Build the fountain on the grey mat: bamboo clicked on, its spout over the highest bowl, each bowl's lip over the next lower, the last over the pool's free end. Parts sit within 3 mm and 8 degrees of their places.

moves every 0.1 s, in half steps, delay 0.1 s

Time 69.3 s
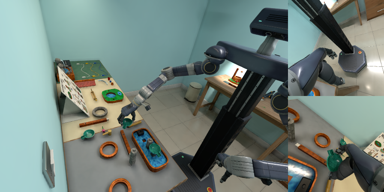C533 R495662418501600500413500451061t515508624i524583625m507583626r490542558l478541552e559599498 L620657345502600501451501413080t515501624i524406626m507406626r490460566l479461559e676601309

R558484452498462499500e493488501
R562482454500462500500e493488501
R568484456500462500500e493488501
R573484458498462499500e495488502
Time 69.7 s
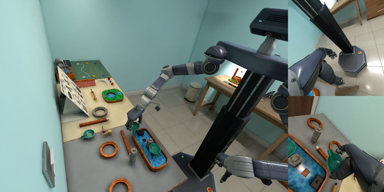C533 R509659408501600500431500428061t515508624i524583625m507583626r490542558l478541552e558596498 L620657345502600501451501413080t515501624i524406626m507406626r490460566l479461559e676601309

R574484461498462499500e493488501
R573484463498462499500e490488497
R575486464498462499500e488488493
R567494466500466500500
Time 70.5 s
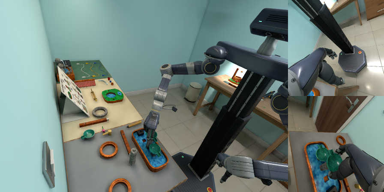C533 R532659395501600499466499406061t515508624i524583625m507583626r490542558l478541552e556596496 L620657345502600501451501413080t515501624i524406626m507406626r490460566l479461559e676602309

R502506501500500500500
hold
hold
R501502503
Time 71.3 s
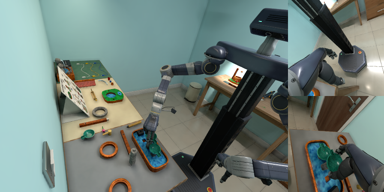C533 R532662396501600499467500405061t515508624i524583625m507583626r490542558l478541552e557597496 L620657345502600501451501413080t515501624i524406626m507406626r490460566l479461559e676602309

R503512502
R502508501
Rt499507500
hold
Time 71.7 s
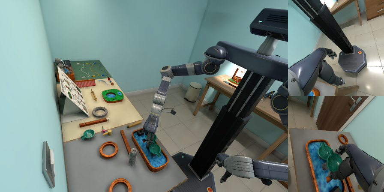C533 R532664396501600499467500405061t515508624i524583625m507583626r490542558l478541552e557598496 L620657345502600501451501413080t515501624i524406626m507406626r490460566l479461559e676602309

hold
Rt500504500i500498500m500498500
Rt501500500i500501500m500499500
Rt501498500i500502500m500501500
Rt500497500i500503500m500503500
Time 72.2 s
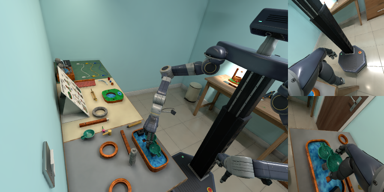C533 R532664396501600499467500405063t515506624i524584625m507584626r490542558l478541552e557598496 L620657345502600501451501413080t515501624i524406626m507406626r490460566l479461559e676602309

Rt500496500i500504500m500504500
Rt500493500i500509500m500509500r500500502l500500502
Rt500495500r500499504l500500503
Rl500499503
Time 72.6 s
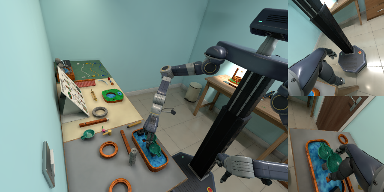C533 R532664396501600499467500405076t515500624i524592626m507591626r490542559l478541553e557598496 L620657345502600501451501413080t515501624i524406626m507406626r490460566l479461559e676602309

Rr500500503l500500503
Rr500500503l500500502
Rl500500502
Rr500500502
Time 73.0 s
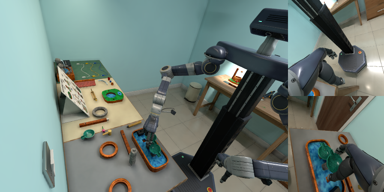C533 R532664396501600499467500405080t515499624i524594626m507594626r490541563l478540557e557598496 L620657345502600501451501413080t515501624i524406626m507406626r490460566l479461559e676602309

Rr500500502
Rl501500501
Rr500499501
R502488501l500499501
R502468501l500499501e490480501
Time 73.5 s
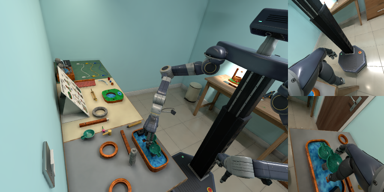C533 R532663396501600499467500405080t515499624i524594626m507594626r490540566l479540559e557597496 L620657345502600501451501413080t515501624i524406626m507406626r490460566l479461559e676602309

R496446495500504500500t500508500i500492500m500492500e484472500
R485428485500510500500t500512500i500489500m500489500e478470490
R472434468500518500500t500512500i500489500m500488500e474476469
R457460453502528501500t500511500i500489500m500489500e470488447
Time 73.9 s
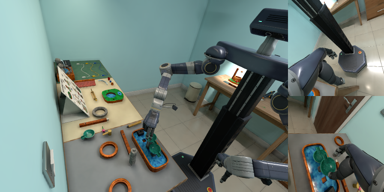C533 R529650392501600499460500408059t515510624i524583626m507583626r490540566l479539559e553591493 L620656345502600501451501413080t515501624i524406626m507406626r490460566l479461559e676601309

R446484445502534501500t500503500i500495500m500494500e472500432
R443496441499536502500t500503500i500495500m500496500e477504426
R445498442499536502500t500503500e481502423
R449500444501536503500e483498420
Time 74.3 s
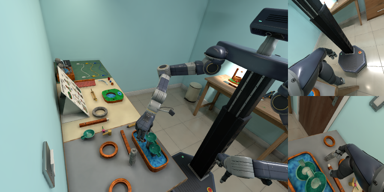C533 R516648379501600500438500422046t515515624i524576626m507576626r490540566l479539559e547591478 L620657345502600501451501413080t515501624i524406626m507406626r490460566l479461559e676601309

R452504450501532503500t500504500i499497500m500498499r500500499
R459512459501526503500t500501500i499500500m500500499r499500500
R473522471499518502500i500501500
R486530488499510502500r500500501
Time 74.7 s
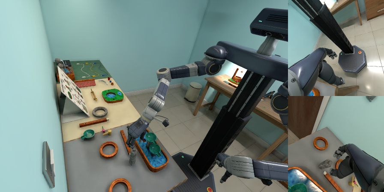C533 R508651370500600500424500435043t515518625i523575626m507576625r490540566l478539559e546592464 L620657345502600501451501413080t515501624i524406626m507406626r490460566l479461559e676601309

R496524500
hold
hold
hold
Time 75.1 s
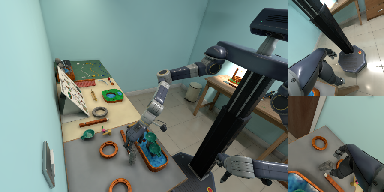C533 R507654369500600500423500437043t515518625i524576626m507576625r490540566l478539560e547593463 L620657345502600501451501413080t515501624i524406626m507406626r490460566l479461559e677601309

hold
R503518502
R506534501
R506542501
R503540504500500500500e506510490
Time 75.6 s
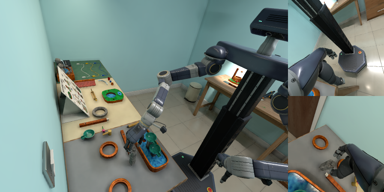C533 R507659369500600500423500437043t515518624i524576626m507576625r490540566l478539560e548596462 L620657345502600501451501413080t515501624i524406626m507406626r490460566l479461559e676601309

R503536502
R502526501
R501514503
R501504503
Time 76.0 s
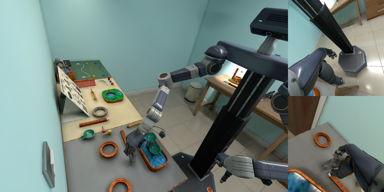C533 R508666369500600500423500437043t515518625i524576626m507576625r490540566l478539560e549598461 L620657345502600501451501413080t515501624i524406626m507406626r490460566l479461559e676601309

hold
Rt500505500i500495500m500496501
Ri500494500
Rt500505500i500494500m500495500
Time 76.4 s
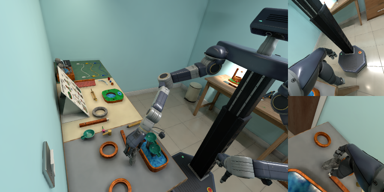C533 R507667369500600500423500437039t515520625i524573626m507574626r490540566l478539560e549598461 L620657345502600501451501413080t515501624i524406626m507406626r490460566l479461559e676601309

Rt500505500i500494500m500494500
Rt500504500i500494500m500494500
Rt500505500i500494500m500494500
Rt500502499i500498499m500499499
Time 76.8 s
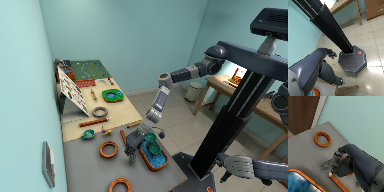C533 R507667369500600500423500437029t515524625i524567626m507568626r490540566l478539560e549598461 L620657345502600501451501413080t515501624i524406626m507406626r490460566l479461559e676601309

Rt500508498i499497498m499498498r500500498l500500499
Rt501510498i499496499r500500497l501500497
Rt501509498m500497499r500500497
Rr500500497l501501497
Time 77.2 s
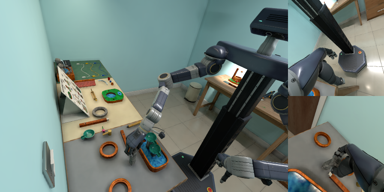C533 R507667369500600500423500437028t515525624i524567626m506568625r490540564l479539558e549598461 L620657345502600501451501413080t515501624i524406626m507406626r490460566l479461559e676601309

Rt501507498m500496499r500500497
Rr500500497l500500498
R502494501r500500497l500500498
R502476501
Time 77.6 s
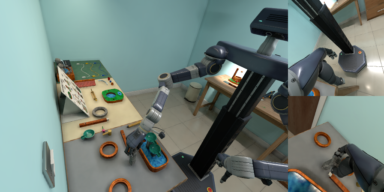C533 R507667369500600500423500437028t515524624i524567626m506567625r490540561l479540555e549598461 L620657345502600501451501413080t515501624i524406626m507406626r490460566l479461559e676601309

R501450503
R501422503m500497499r500501499l500501499
R502402501e479456509
R503392502e476446507
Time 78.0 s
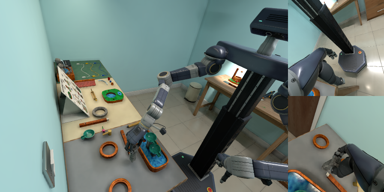C533 R507654369500600500423500437028t515524624i524567626m506567625r490540559l479541553e546592463 L620657345502600501451501413080t515501624i524406626m507406626r490460566l479461559e677601309

R501388503t500508499r499501499l500500499e479448504
R501388503e483450502
R499396511501502498500e485450503
R484426541501508498500e492466527
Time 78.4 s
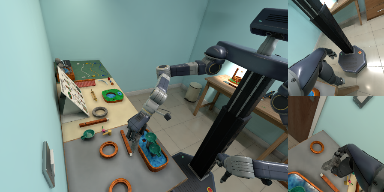C533 R507631370500600500422500437028t515524624i524567626m506567625r490541558l478541552e542581465 L620657345502600501451501413080t515501624i524406626m507406626r490460566l479461559e677601309

R474458575500516500500e499482555
R501480592500516500500
R540494593500512500500
R563500588500508500500
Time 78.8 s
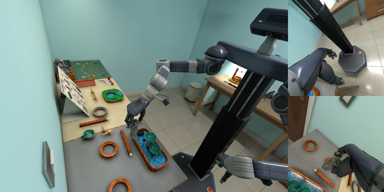C533 R506623385500600500417500445028t515525624i524567626m506567625r490541558l478541552e544580480 L620657345502600501451501413080t515501624i524406626m507406626r490460566l479461559e677601309

R571504583500508500500e529516576
R568518572501506498500e531518568
R557534559501504498500e533526555
R540548543501504498500e530530540
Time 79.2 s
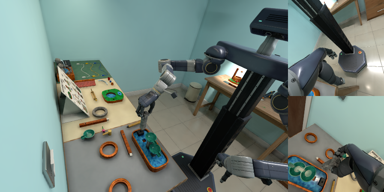C533 R520625402500600500414499449028t515525624i524567626m506567625r490541558l478541552e551585496 L620657345501600501451501413080t515501624i524406626m507406626r490460566l479461559e676601309

R527554529e527530526
R517560519e523530513
R510562510e520532504
R507564504e518532501
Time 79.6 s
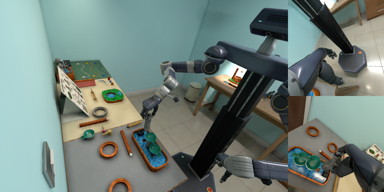C533 R525638408500600500413500451028t515525624i524567626m506567625r490541558l478541552e557592500 L620656345502600501451501413080t515501624i524406626m507406626r490460566l479461559e676601309

R503564502e515530497
R502564501e515528494
R502562501502502501500e513528493
R502550501e510522494
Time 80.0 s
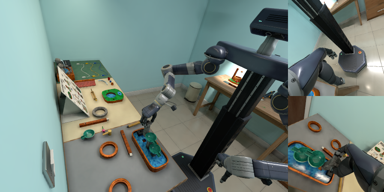C533 R525653408500600500413500451028t515525624i524567626m506567625r490541558l478541552e560599500 L620656345502600501451501413080t515501624i524406626m507406626r490460566l479461559e676601309

R502534501500500500500
R502516501
hold
hold
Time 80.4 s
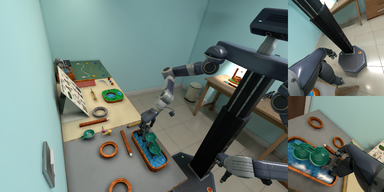C533 R525659408500600501413501451028t515525624i524567626m506567625r490541558l478541552e562601499 L620657345502600501451501413080t515501624i524406626m507406626r490460566l479461559e676601309

hold
R502500501499500502500
R502502501496500503500
R502504501
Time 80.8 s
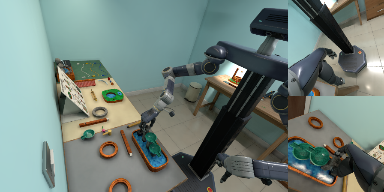C533 R525660408500600500413500451028t515525624i524567626m506567625r490541558l478541552e562602499 L620657345502600501451501413080t515501624i524406626m507406626r490460566l479461559e676601309

R502504501499502502500t502508498i499495498r500501499
R502504501
R502506501
R502508501
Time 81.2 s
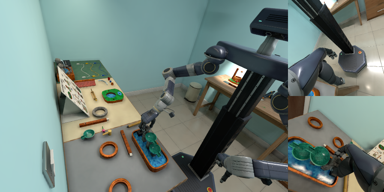C533 R525661408499600499412499452028t516525624i523567625m506567625r490542557l478541552e563603499 L620657345502600501451501413080t515501624i524406626m507406626r490460566l479461559e676601309

R503510502
R503514502
R503518502t500507499m500498500
hold
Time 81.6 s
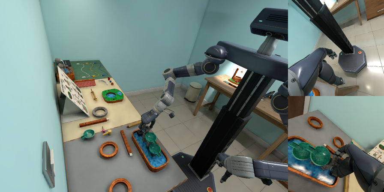C533 R525663408498600499412498452027t516525624i523567625m506567625r490542557l478541552e564604499 L620657345502600501451501413080t515501624i524406626m507406626r490460566l479461559e676601309

hold
hold
R503494502
R503486502
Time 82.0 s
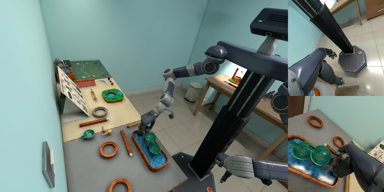C533 R525663408499600499412498452028t515525624i523567625m506567626r490542557l478541552e564604499 L620657345502600501451501413080t515501624i524406626m507406626r490460566l479461559e676601309

R502488501
hold
R502496501
hold
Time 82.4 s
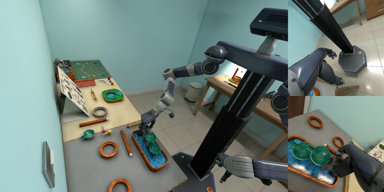C533 R525662408499600499412499452028t515525624i523567625m506568626r490542557l478541552e564603499 L620657345502600501451501413080t515501624i524406626m507406626r490460566l479461559e676601309

hold
R503498499502498501500
hold
R501498498503498502500
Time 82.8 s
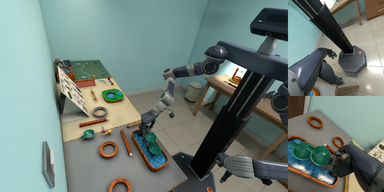C533 R525662408499600500413499451028t515525624i523567625m506568626r490542557l478541552e563603499 L620657345502600501451501413080t515501624i524406626m507406626r490460566l479461559e676601309

hold
R502498501503500502500
R502498501503500502500
R503498499
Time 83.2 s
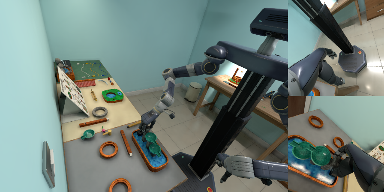C533 R525662408497600502413499451028t515525624i523567625m506568626r490542557l478541552e562603498 L620657345502600501451501413080t515501624i524406626m507406626r490460566l479461559e676601309

R503498499503498502500
hold
R503500499503500502500
R502502501502500501500e494496494
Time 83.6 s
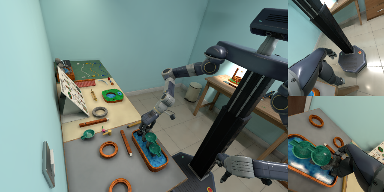C533 R525662408496600504413499450028t515525624i523567625m506568626r490542557l478541552e561603497 L620657345502600501451501413080t515501624i524406626m507406626r490460566l479461559e676601309

R502506501e495496497
R502508501m500496499
R502510501
R502512501
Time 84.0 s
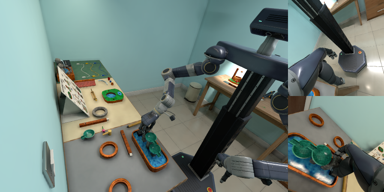C533 R525664407496600505413499450028t515524624i523566625m507567626r490542557l478541552e561603496 L620657345502600501451501413080t515501624i524406626m507406626r490460566l479461559e676601309

R502512501
hold
hold
hold
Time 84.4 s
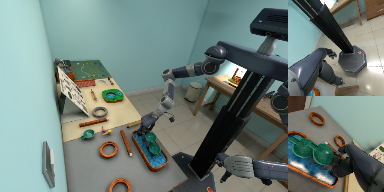C533 R525666407496600505414499450028t515524624i523567625m507567626r490542557l478541552e562604496 L620657345502600501451501413080t515501624i524406626m507406626r490460566l479461559e676601309

R502498501t500504499i500498499m500498499
Rt501500500i500499500m500499500
Rt500499500i500502500m500502500
Rt500498500i500503500m500503500
Rt500497500i500504500m500504500
Rt500495500i500506500m500507500r500500502l500500502
Rt500497500
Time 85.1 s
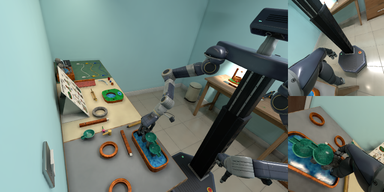C533 R525666407496600505414499450035t515521624i523570625m507571626r490542557l478541552e562604496 L620657345502600501451501413080t515501624i524406626m507406626r490460566l479461559e676601309

Rm500503499r500498506l501499505
Rr500499504l500499503
Rr500501503l500500503
Rr500500502l500500502
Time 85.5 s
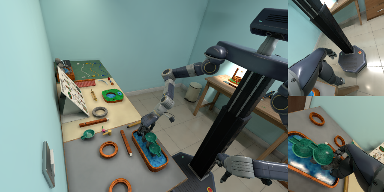C533 R525666407496600505414499450041t515518624i523574625m507575625r490541563l478540557e562604496 L620657345502600501451501413080t515501624i524406626m507406626r490460566l479461559e676601309

Rr500499503
hold
Rl501500501
hold
R503488502l501499501
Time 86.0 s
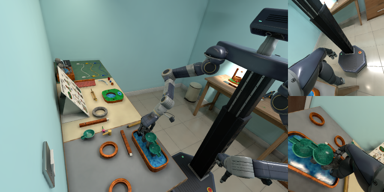C533 R525666407496600505414499450042t515518624i523574625m507575625r490540566l479540559e562604496 L620657345502600501451501413080t515501624i524406626m507406626r490460566l479461559e676601309

R503466502
R500446504500504500500t500505500i500496500m500496500
R496436511500510500500e485476503
R492450518500520500500t500501500i500501500m499500500e488484500
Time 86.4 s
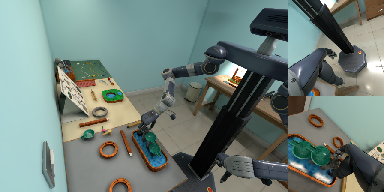C533 R525658408496600505412499452037t515521624i523572625m507573625r490540566l479539559e560600497 L620657345502600501451501413080t515501624i524406626m507406626r490460566l479461559e676601309

R490482526500530500500t500505499i500498500m500498500r500500499l500500499
R487504532503534499500t500501500i500499500r500500501l500500501
R483510534503536499500t500503500m500498500r500500499l500500499
R485512535502538501500t500499500i500501500m500501500r500500501l500500501
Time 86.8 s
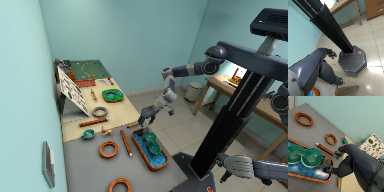C533 R522654414498600506404500472032t515524624i523570625m507571625r490540566l479539560e561603497 L620657345502600501451501413080t515501624i524406626m507406626r490460566l479461559e676601309

R486510533502538501500t500499500i500500501m500500501e505514491
R486510533501536498500i500499500e503510490
R484510532501536498500i500499500m500499500e504512489
R486510533502536501500e504512489
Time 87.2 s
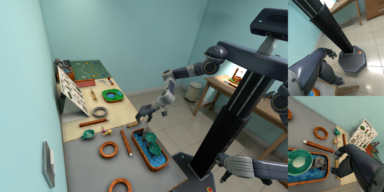C533 R519657421500600507400500500032t515524624i523570625m506571626r490540567l478539560e563606495 L620656345502600501451501413080t515501624i524406626m507406626r490460566l479461559e676601309

R486510533502536501500
R485510535503536499500
R486510533501536498500
R486510533500536500500
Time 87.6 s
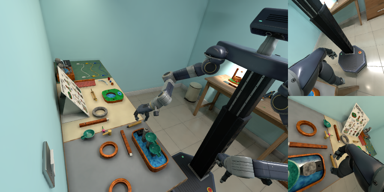C533 R515659429503600508404501528032t515524624i523570625m506570625r490540567l478539560e564609492 L620657345502600501451501413080t515501624i524406626m507406626r490460566l479461559e676601309

R485510535502536501500
R485510535503536499500e494504485
R486510533503536499500e493500484
R483510534502536501500e494502485
